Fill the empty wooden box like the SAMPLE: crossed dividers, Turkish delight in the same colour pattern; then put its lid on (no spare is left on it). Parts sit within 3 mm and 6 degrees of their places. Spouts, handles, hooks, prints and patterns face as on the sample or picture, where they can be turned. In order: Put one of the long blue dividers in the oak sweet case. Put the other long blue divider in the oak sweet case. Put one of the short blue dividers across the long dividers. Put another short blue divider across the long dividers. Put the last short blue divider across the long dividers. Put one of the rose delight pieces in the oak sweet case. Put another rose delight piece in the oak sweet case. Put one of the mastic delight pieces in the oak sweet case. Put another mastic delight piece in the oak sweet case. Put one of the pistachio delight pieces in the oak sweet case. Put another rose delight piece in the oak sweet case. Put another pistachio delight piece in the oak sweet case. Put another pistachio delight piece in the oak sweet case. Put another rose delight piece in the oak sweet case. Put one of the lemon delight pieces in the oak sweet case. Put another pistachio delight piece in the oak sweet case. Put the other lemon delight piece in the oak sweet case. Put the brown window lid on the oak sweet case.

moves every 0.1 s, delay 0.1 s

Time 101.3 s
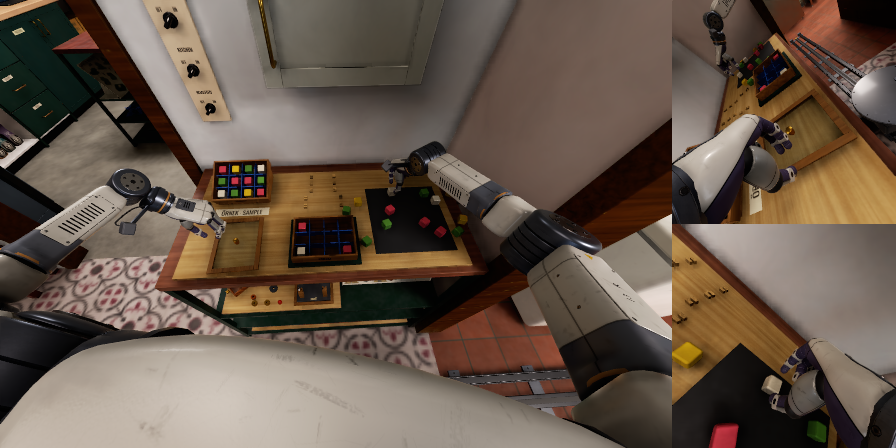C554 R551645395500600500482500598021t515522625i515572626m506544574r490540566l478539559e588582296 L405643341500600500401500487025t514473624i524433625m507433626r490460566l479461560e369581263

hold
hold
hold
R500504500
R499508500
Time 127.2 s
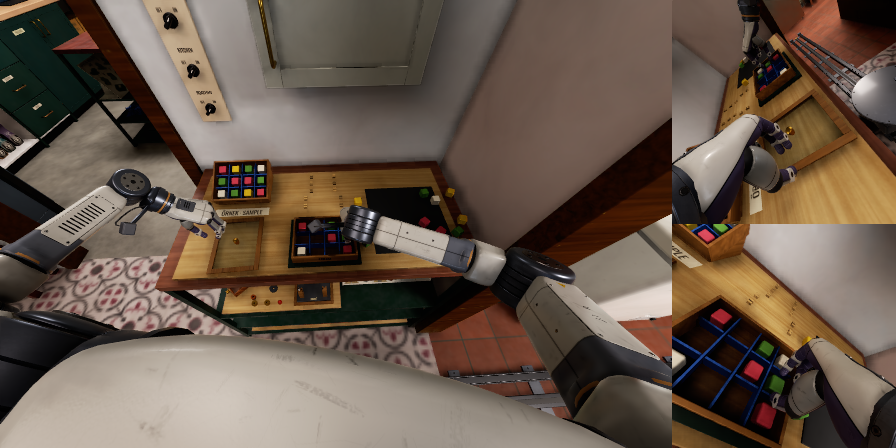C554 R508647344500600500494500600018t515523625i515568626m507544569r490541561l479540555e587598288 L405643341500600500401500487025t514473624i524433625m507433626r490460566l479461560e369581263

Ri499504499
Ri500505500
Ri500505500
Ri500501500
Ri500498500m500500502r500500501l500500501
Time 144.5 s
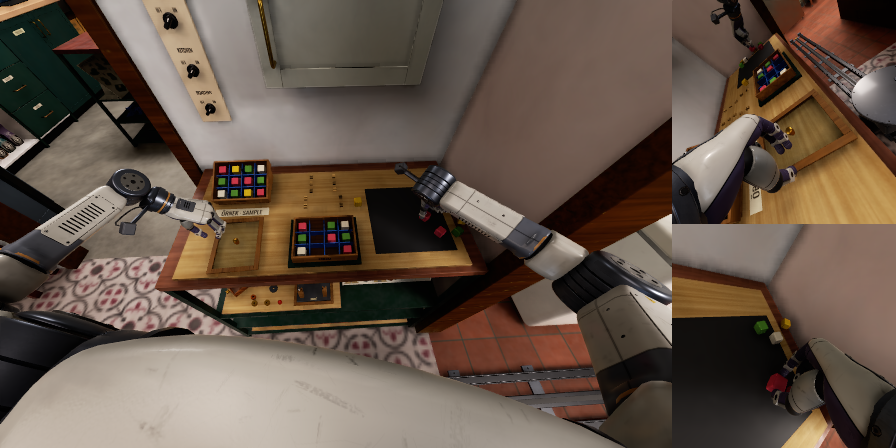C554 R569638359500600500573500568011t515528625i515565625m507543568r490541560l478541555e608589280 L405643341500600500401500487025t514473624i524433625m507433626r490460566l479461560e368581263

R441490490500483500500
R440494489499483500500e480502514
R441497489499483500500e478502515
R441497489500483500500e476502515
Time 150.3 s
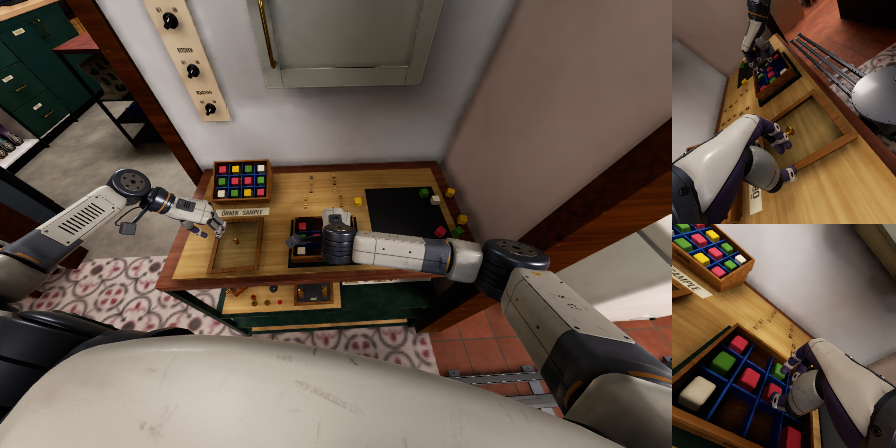C554 R495645345499598522495478597018t515524625i515570626m506544574r490540566l479539560e579597292 L405643341500600500401500487025t514473624i524433625m507433626r490460566l479461560e369581263

R500493493497500500500
R500491494494500500500
R500492497
Re500495503
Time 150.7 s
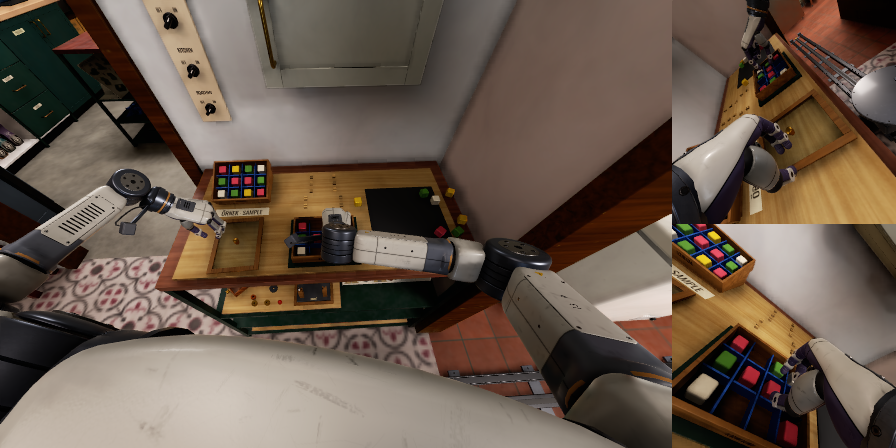C554 R496642343499598518495482598017t515524625i515570626m506544574r490540566l479539560e580596292 L405643341500600500401500487025t514473624i524433625m507433626r490460566l479461560e369581263

R500500500499500500500
hold
hold
hold
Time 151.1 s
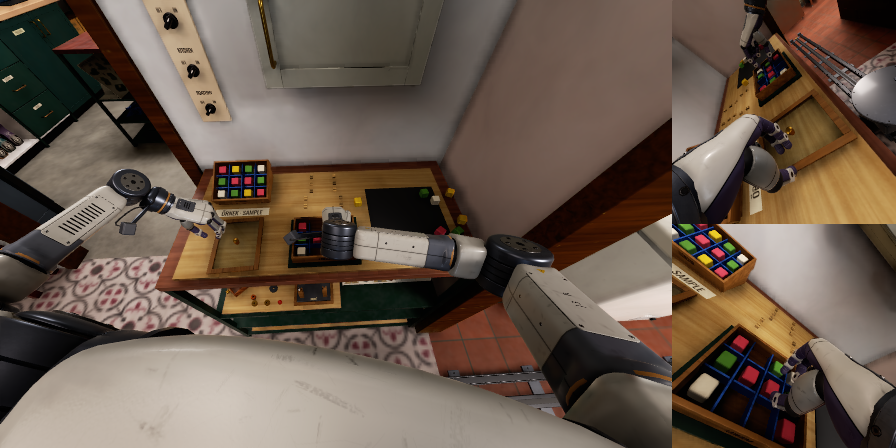C554 R496642343499599516495484598017t516524625i515570626m506544574r490540566l479539560e580595293 L405643341500600500401500487025t514473624i524433625m507433626r490460566l479461560e369581263

R503496505
R507493512
R516491526499500500500
R523493539497499500500t500497500i500502500e512483506
R528496548495498500500
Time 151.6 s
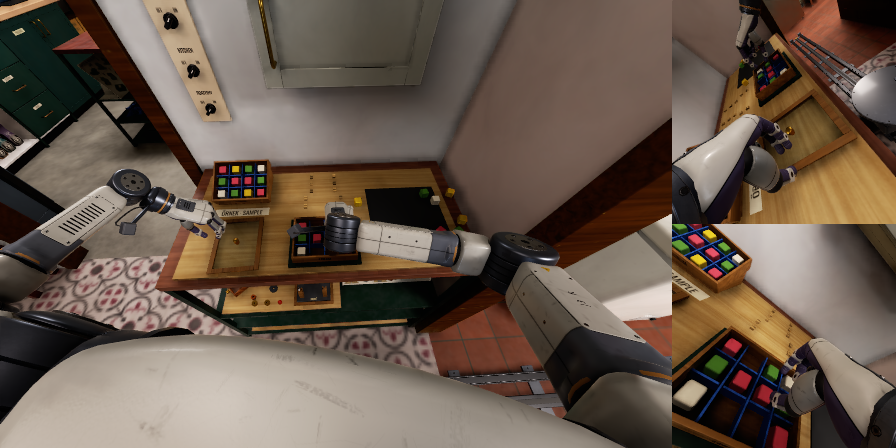C554 R500639349499599516494484599017t516524625i515570626m506544574r490540566l479539560e583591294 L405643341500600500401500487025t514473624i524433625m507433626r490460566l479461560e369581263

R530499552493498499500
R530502552493497499500
R529505551493497500500e497484509
R527509547494498500500
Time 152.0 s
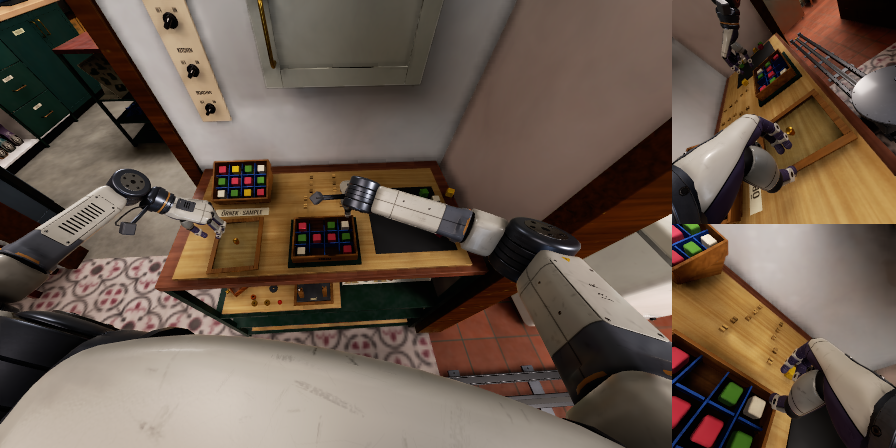C554 R511639369500600506491494599021t515522625i515572626m506544574r490540566l479539560e584584297 L405643341500600500401500487025t514473624i524433625m507433626r490460566l479461560e369581263

R523512540495498500500
R516514527
R509513514499499500500
R503509504
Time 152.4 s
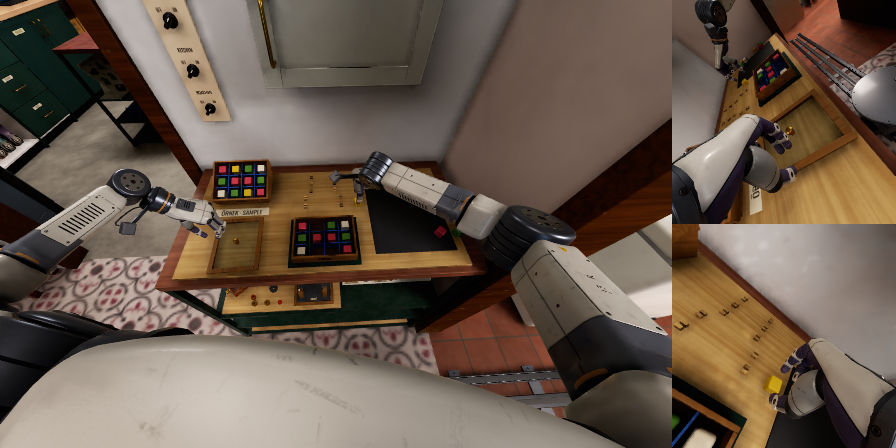C554 R519644383500600500488500599021t515521625i515572626m506544574r490540566l479539560e580583299 L405643341500600500401500487025t514473624i524433625m507433626r490460566l479461560e369581263

hold
hold
R500500500
hold
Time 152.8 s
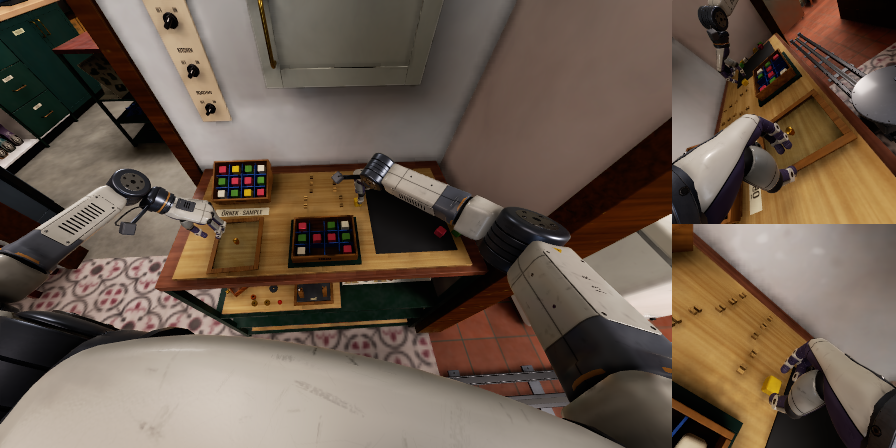C554 R519645383500600500488500599021t515521625i515572626m506544574r490540566l479539560e579583299 L405643341500600500401500487025t514473624i524433625m507433626r490460566l479461560e369581263

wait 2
R500504500
R500508499
R500512499
R500511500500499500500
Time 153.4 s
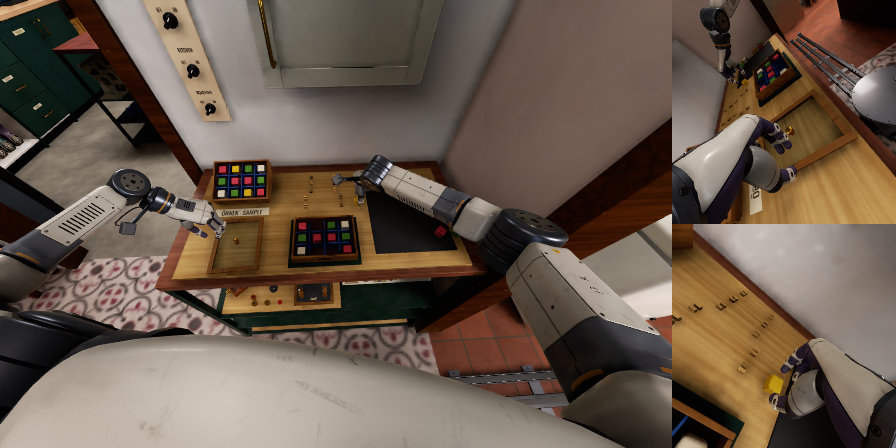C554 R519648383500600500488500599021t515521625i515572626m506544574r490540566l479539560e579585299 L405643341500600500401500487025t514473624i524433625m507433626r490460566l479461560e369581263

hold
hold
hold
Rt500507500i500494500
hold
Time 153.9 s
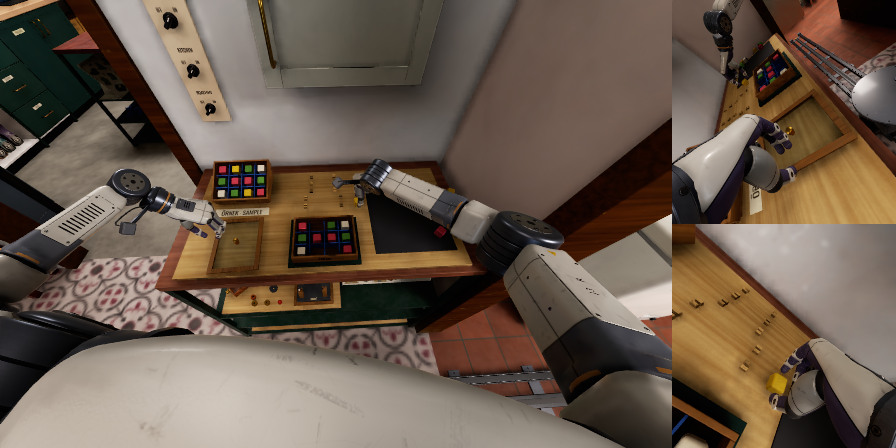C554 R519649383500600500487500599020t515523625i515571626m506544574r490540566l479539560e578585299 L405643341500600500401500487025t514473624i524433625m507433626r490460566l479461560e369581263

Rt500507500i500494500
Rt500506500i500494500
Rt500502499i500497499
Rt500505498i500494498m500500498r500500499l500500499
R500498500m500500497r500500497l501500497
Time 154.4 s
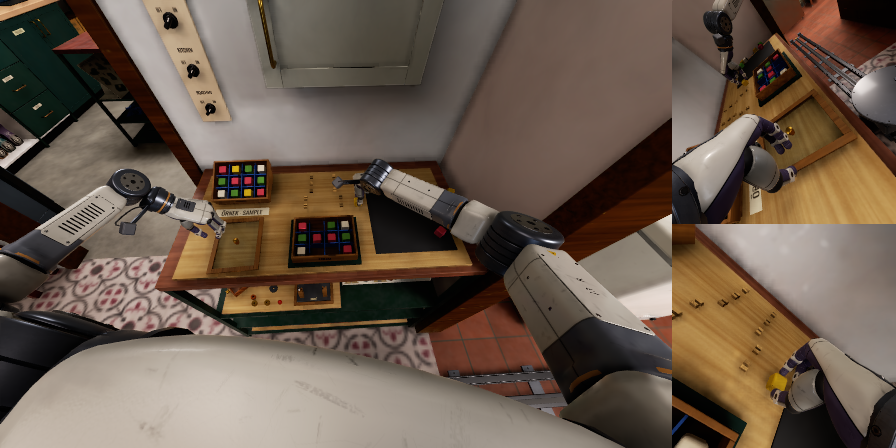C554 R519649383500600500487500599012t515528625i515566626m506544574r490540566l479539560e578585299 L405643341500600500401500487025t514473624i524433625m507433626r490460566l479461560e369581263

R500494500t500507499i500494499
R500486500500499500500m500500497r500500497l501500497
R500478500500495500500
R499473498500490500500m500500497r500501498l500501498e512484503
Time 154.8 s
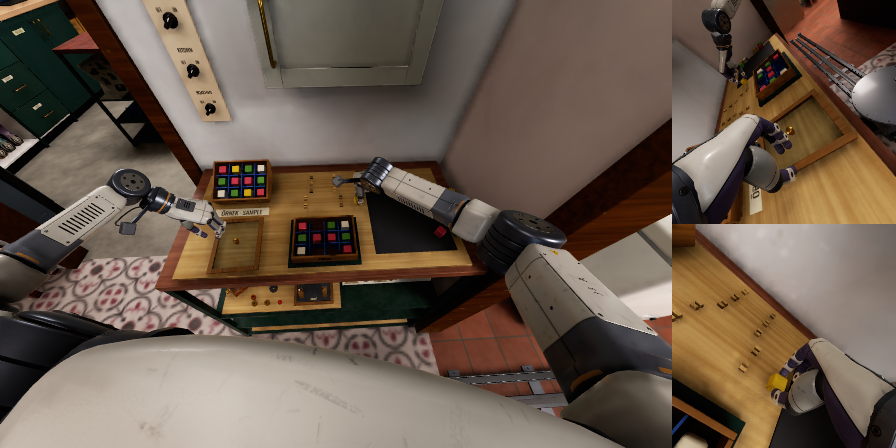C554 R519646383500600500486500599011t515529625i515565626m506544571r490540562l479539556e580584299 L405643341500600500401500487025t514473624i524433625m507433626r490460566l479461560e369581263

R496473492500484500500
R493479484500481500500
R490486477500479500500
R488491474499478500500
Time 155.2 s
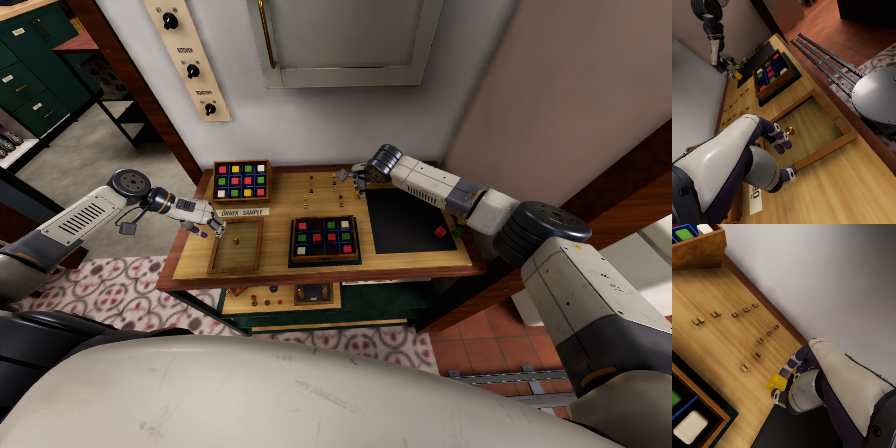C554 R518637379500600500466500594011t515529625i515565626m506544568r491541561l479540555e586579298 L405643341500600500401500487025t514473624i524433625m507433626r490460566l479461560e369581263

R487494473499478500500
R487495472500479500500
R488497472500479501500
R487498471499479501500e509497497
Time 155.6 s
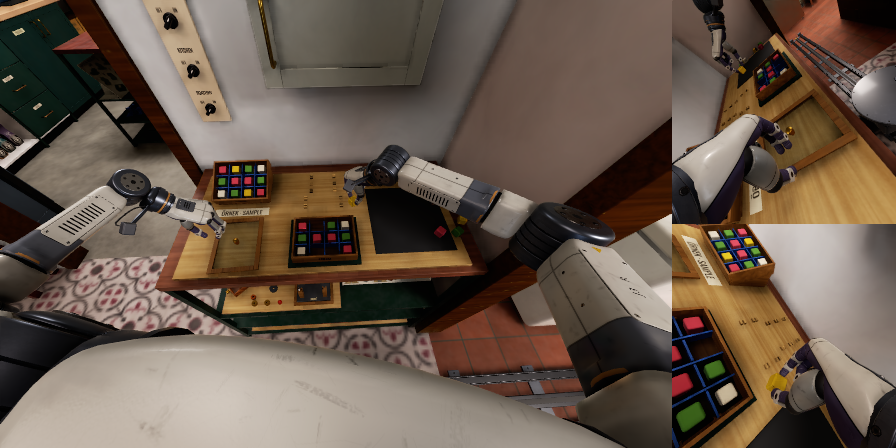C554 R513634368501600500440500580011t515529625i515565626m506544568r491541561l479540555e592579296 L405643341500600500401500487025t514473624i524433625m507433626r490460566l479461560e369581263

R488498472499479500500e508497497
R487498471500479500500e506497498
R487499471500479500500
R487500472500479500500
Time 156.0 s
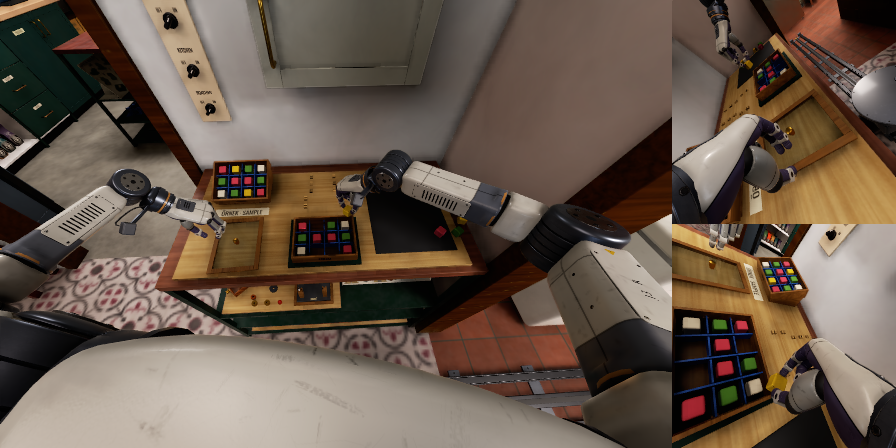C554 R508634357500600500420500559011t515529625i515565626m506544568r491541561l479540555e594578295 L405643341500600500401500487025t514473624i524433625m507433626r490460566l479461560e369581263

R487501472499479500500
R487501471499479500500
R487502471499479501500
R487502472500479501500
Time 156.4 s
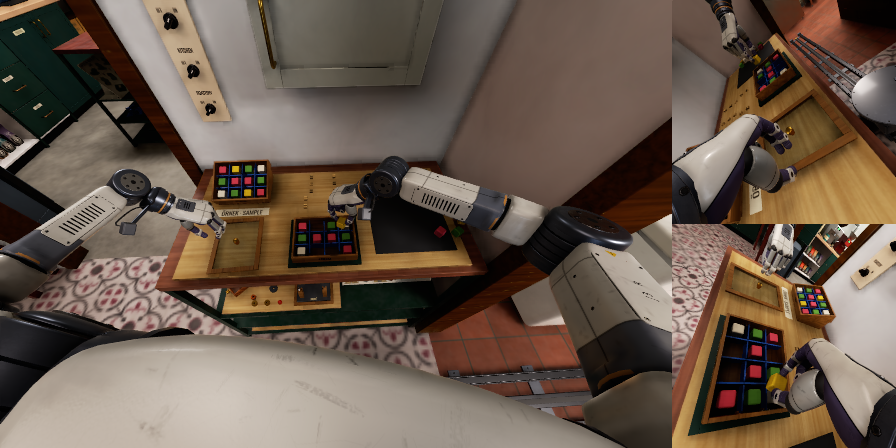C554 R503634346500600500406500534011t515529625i515565626m506544568r491541561l479540555e594579295 L405643341500600500401500487025t514473624i524433625m507433626r490460566l479461560e369581263

R487504472500479500500
R488507474500479500500
R490513478499480500500
R494519485499485500500
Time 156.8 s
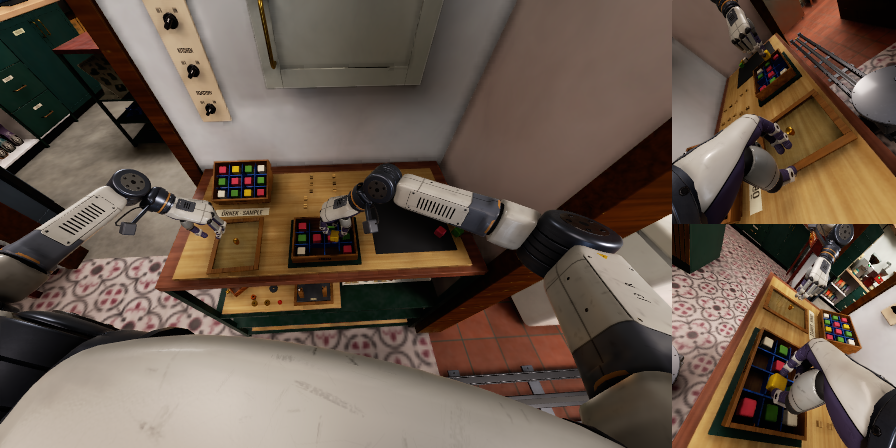C554 R498636335500600500400500506011t515529625i515565626m506544568r491541561l479540555e592582295 L405643341500600500401500487025t514473624i524433625m507433626r490460566l479461560e369581263

R497525493500491500500e493510499
R500525498500496500500
R500518500
R500510500t500503499i501497499
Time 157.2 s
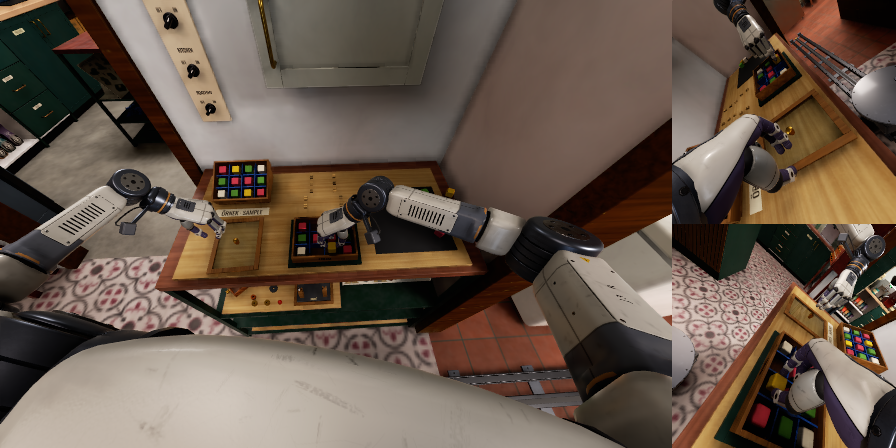C554 R497645332500600500400500495011t515529625i515565626m506544568r491541561l479540555e589585294 L405643341500600500401500487025t514473624i524433625m507433626r490460566l479461560e369581263

Rt500501500i500499500
R500501500t500498500i500502500
Rt500496500i500504500
Rt500494500i500505500m500500502r500500501l500500501
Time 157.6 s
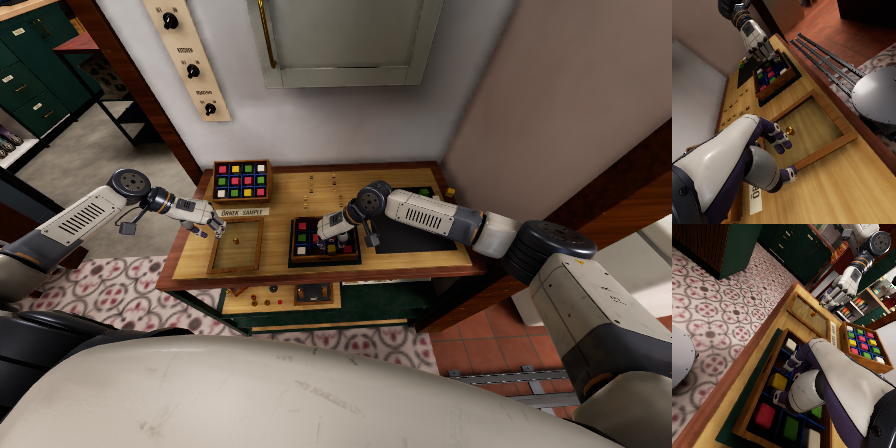C554 R497647332500600500400500495013t515528625i515567626m506544568r491541561l479540555e589586294 L405643341500600500401500487025t514473624i524433625m507433626r490460566l479461560e369581263

Ri500504500r500500502l500499502
Rt500498500m500500502r499500503l500499504
Rm500500502r499500503l500499503
Rt500501499m500500502r500500502
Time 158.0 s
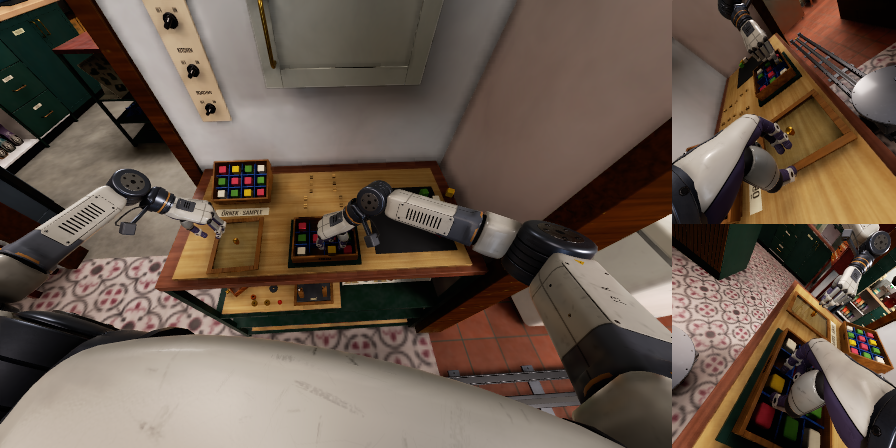C554 R497647332500600500400500495020t515523625i515571626m506544570r490541563l479539558e589586294 L405643341500600500401500487025t514473624i524433625m507433626r490460566l479461560e369581263

Ri500499500m500500502r500500502l500500501
Rt500501500m500500502
Rm500500502
hold
R500499500m500500501
R500493500
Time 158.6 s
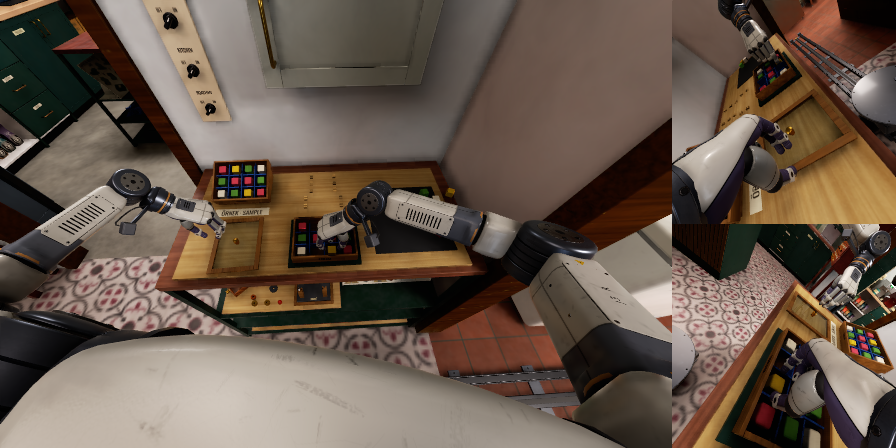C554 R497647332500600500400500495018t515524625i515570626m506544574r490541566l478539559e589586294 L405643341500600500401500487025t514473624i524433625m507433626r490460566l479461560e369581263

R502486502501501500500
R515483511503507499500
R530485521506513499500t500498500i500501500
R543490529509520499500
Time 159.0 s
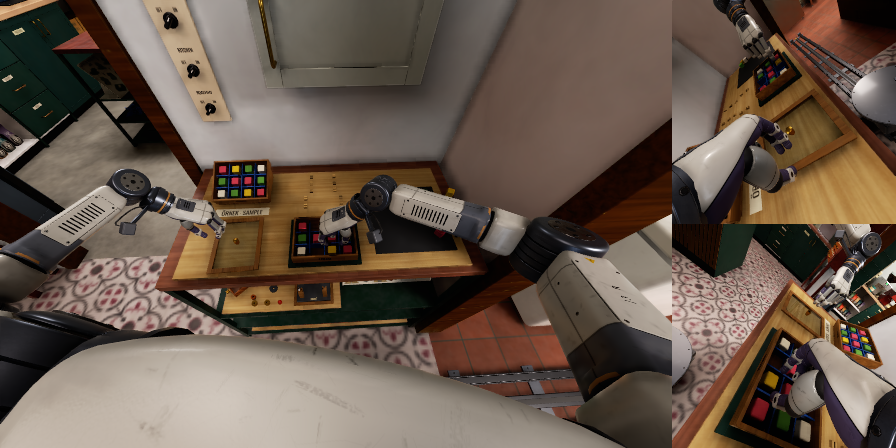C554 R502641336501600503400501503018t515524625i515571626m506544574r490541566l478539559e594583293 L405643341500600500401500487025t514473624i524433625m507433626r490460566l479461560e369581263

R548494532511523500500
R550497533511525501500
R549498533510525502500e529496480
R549499534509526503500
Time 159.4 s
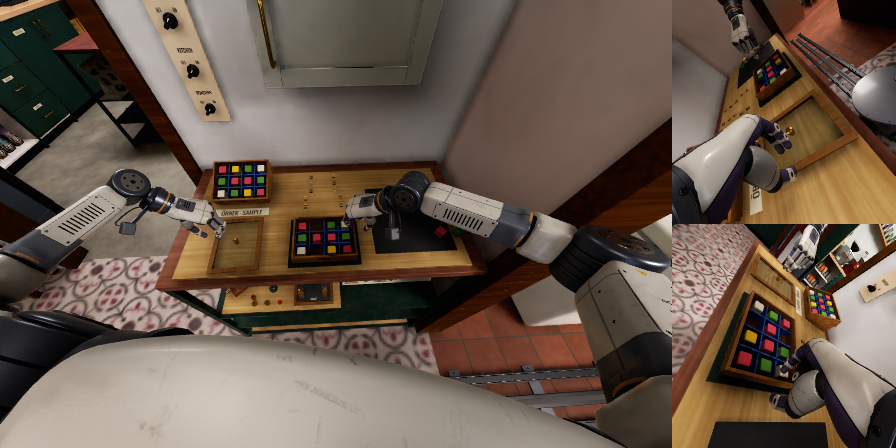C554 R519639348503599515405498531020t515522625i515571626m506544574r490541566l478539559e604581288 L405643341500600500401500487025t514473624i524433625m507433626r490460566l479461560e368581263

R549499535507525504500
R549501535505525504500
R549501535503525505500
R549502535500525505500
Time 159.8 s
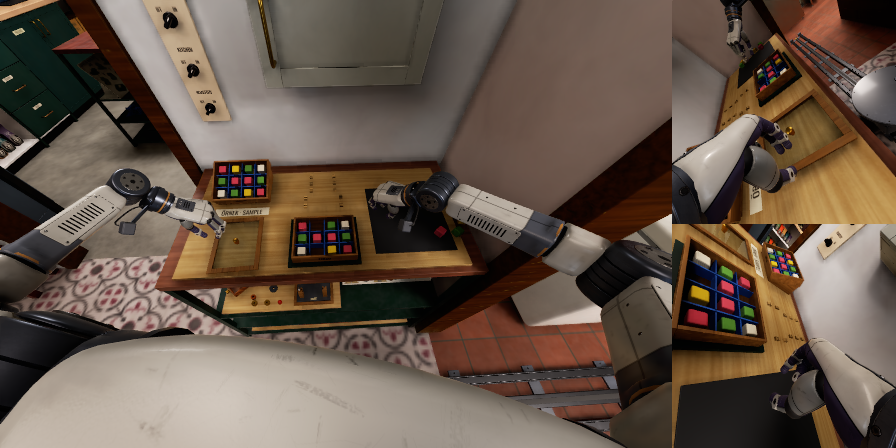C554 R540639364504597522424489564020t515522625i515571626m506544574r490541566l478539559e613582279 L405643341500600500401500487025t514473624i524433625m507433626r490460566l479461560e368581263

R549501536498525506500
R549502536496525506500
R549503537494526506500
R549504537492526505500e489495513
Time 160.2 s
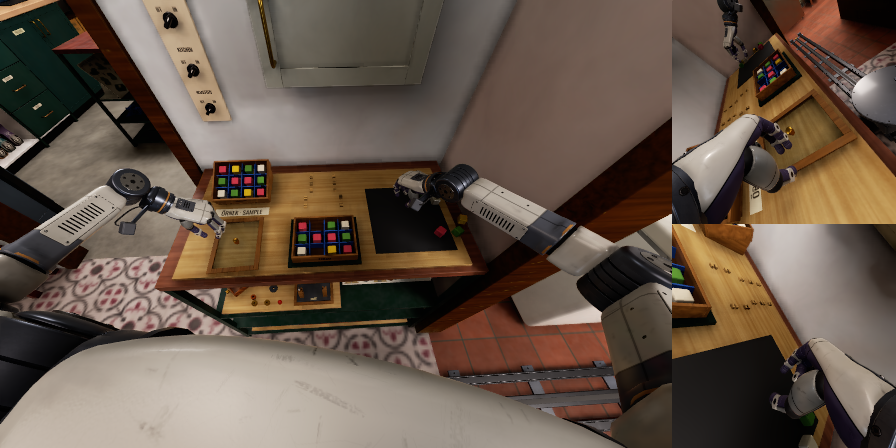C554 R560640378503599516451488587020t515522625i515571626m506544574r490541566l478539559e612583280 L405643341500600500401500487025t514473624i524433625m507433626r490460566l479461560e369581263

R548505536491525504500e484492519
R545506534491524503500
R539508529491521503500
R527509521494514501500
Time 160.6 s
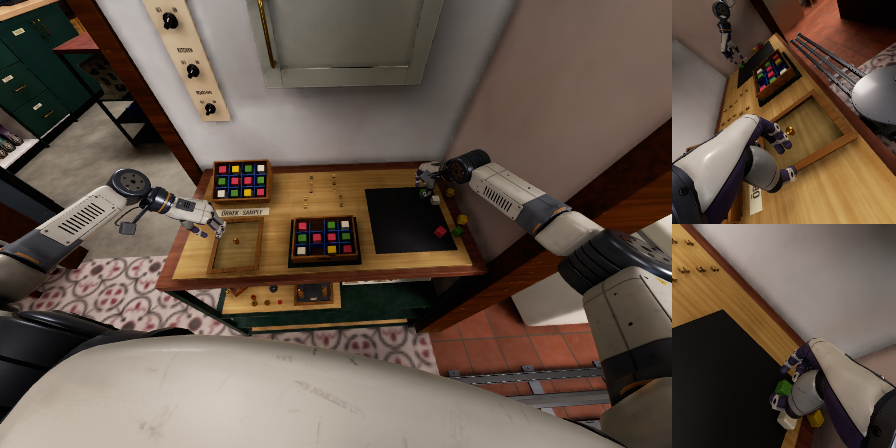C554 R577643390500600502482498598020t515522625i515571626m506544574r490541566l478539559e605581287 L405643341500600500401500487025t514473624i524433625m507433626r490460566l479461560e369581263

R516508512497507500500
R506505505
hold
hold
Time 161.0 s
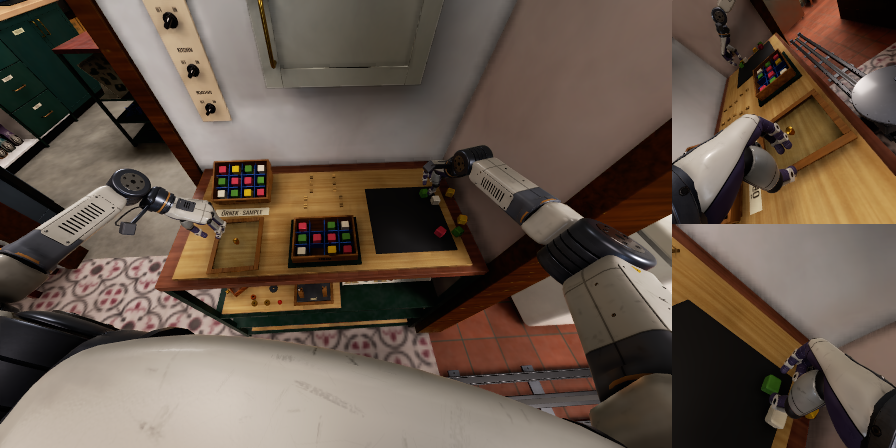C554 R581645393500600500488500599020t515522625i515571626m506544574r490541566l478539559e601581290 L405643341500600500401500487025t514473624i524433625m507433626r490460566l479461560e369581263

R500500500
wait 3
R499504500500497500500
R498507500500495500500
R498510500500496500500
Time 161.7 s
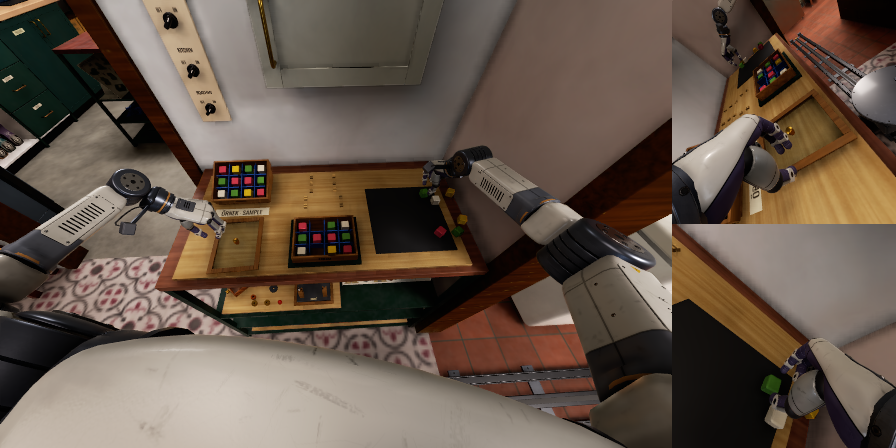C554 R581646393500600500486500599020t515522625i515571626m506544574r490541566l478539559e600581291 L405643341500600500401500487025t514473624i524433625m507433626r490460566l479461560e369581263

R500510500500498500500
hold
R500503500
hold
